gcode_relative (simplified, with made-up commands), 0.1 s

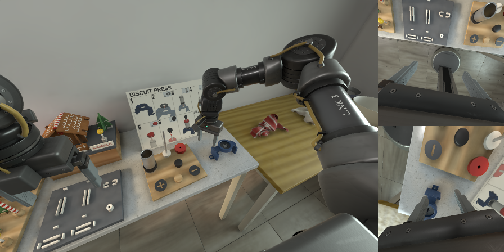R 541 -251 966, 0 -1 -100, 76 65 0, 63. L 343 174 1153, 0 0 -100, 0 -100 0, 110. Base. Camera 131 -27 1439, 73 -24 -64, -31 -95 0

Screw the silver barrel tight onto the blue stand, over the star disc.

T1 G91 G1 X1.5 Y22.9 Z4.5 A-0.2 B-0.4 C1.1 S70.3
